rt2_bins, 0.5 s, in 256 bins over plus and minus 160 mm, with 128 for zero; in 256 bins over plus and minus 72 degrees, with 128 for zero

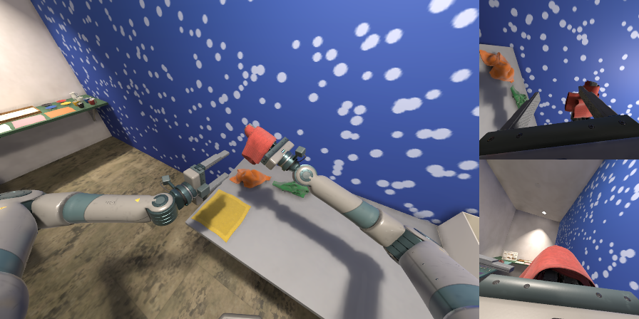R 676 -3 551, 56 74 37, 78 -62 8, 6. L 592 85 436, 82 -57 -8, 7 -5 100, 100. Base. Head 3 40. Camera 141 5 852, 76 4 -65, 5 -100 0

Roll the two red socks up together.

0 135 132 111 144 155 141 245 128 128 128 128 128 128 56 128 128 128 128 128
